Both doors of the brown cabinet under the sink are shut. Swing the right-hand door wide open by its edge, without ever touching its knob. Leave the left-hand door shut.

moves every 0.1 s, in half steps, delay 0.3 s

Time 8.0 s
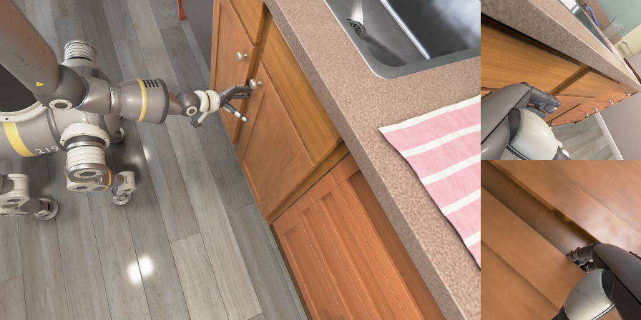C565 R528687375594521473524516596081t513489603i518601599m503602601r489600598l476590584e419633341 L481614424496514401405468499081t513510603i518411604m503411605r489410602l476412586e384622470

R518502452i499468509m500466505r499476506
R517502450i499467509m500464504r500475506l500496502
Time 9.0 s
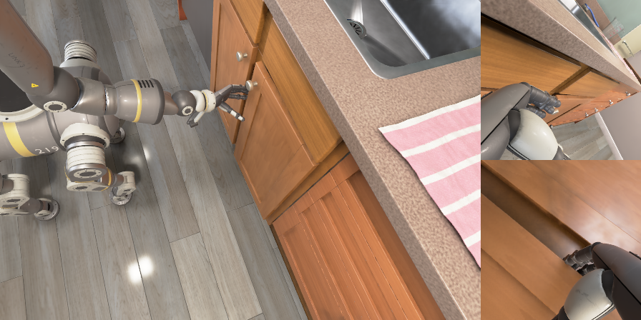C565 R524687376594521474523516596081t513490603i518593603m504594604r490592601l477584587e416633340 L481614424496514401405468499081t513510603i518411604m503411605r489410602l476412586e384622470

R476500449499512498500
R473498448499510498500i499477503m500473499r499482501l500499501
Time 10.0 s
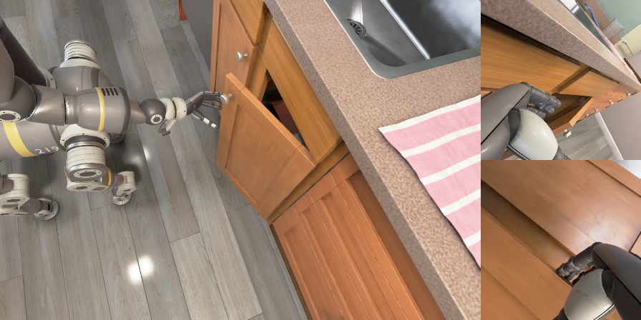C565 R504688368595521476521517596073t513490603i518574608m504576606r489574604l476587586e396631332 L481614424496514401405468499081t513510603i518411604m503411605r489410602l476412586e384622470

R495500515500506500500i500513497m500509500r500513498
Ri500513497m500514499
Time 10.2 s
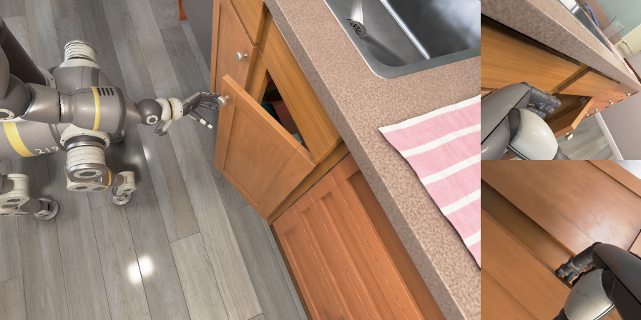C565 R502688367594521474523517596071t513490603i518572608m504574606r489575605l477586587e394631333 L481614424496514401405468499081t513510603i518411604m503411605r489410602l476412586e384622470

Ri501511497m500513499r500505499
R500500500m500508499
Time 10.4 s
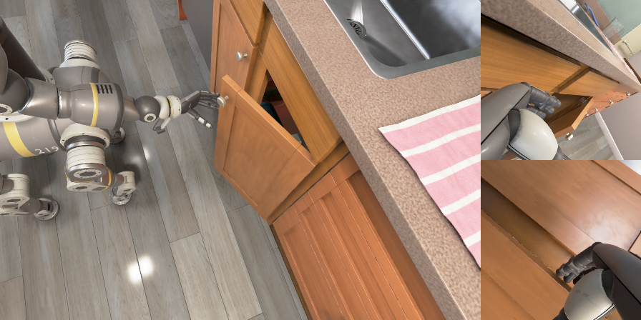C565 R501687368594520471526517595072t513490603i517575608m504573606r489580604l477585587e393630336 L481614424496514401405468499081t513510603i518411604m503411605r489410602l476412586e384622470

hold
Rm500502500
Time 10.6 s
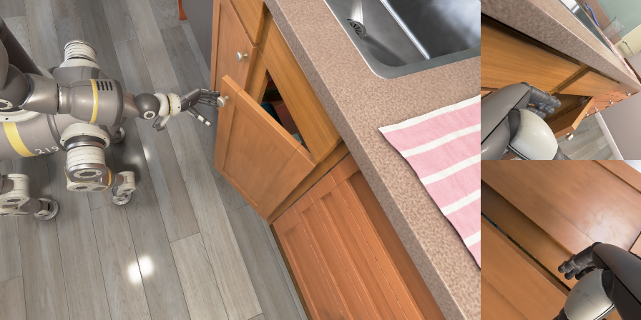C565 R501687369593520470527517595079t513490603i517582606m504581606r489588603l477585587e393630338 L481614424496514401405468499081t513510603i518411604m503411605r489410602l476412586e384622470

R503500501
R509500504
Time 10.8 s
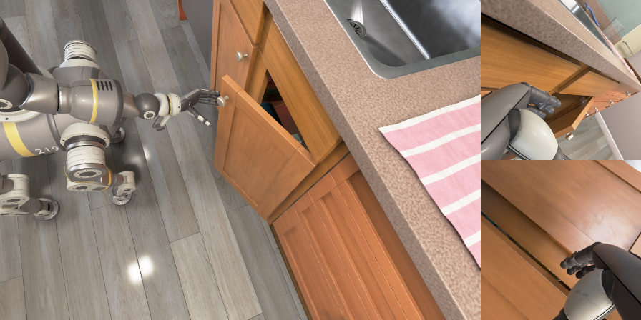C565 R501687369593520470527517595081t513490603i518588605m504588606r489590602l477585587e393630338 L481614424496514401405468499081t513510603i518411604m503411605r489410602l476412586e384622470

R520500506
R534498505500498500500
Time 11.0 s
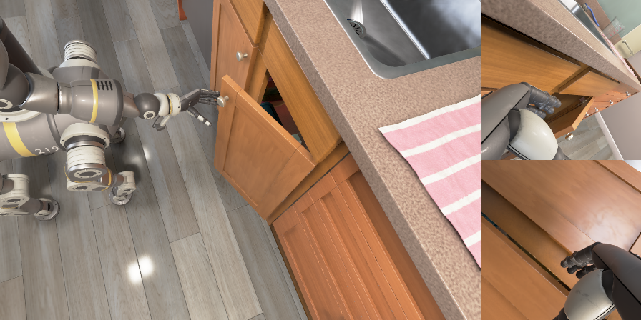C565 R501688369593520470527517595081t513490603i518589604m504589605r489590602l477586587e393630339 L481614424496514401405468499081t513510603i518411604m503411605r489410602l476412586e384622470

R543498497
R538500482500496500500
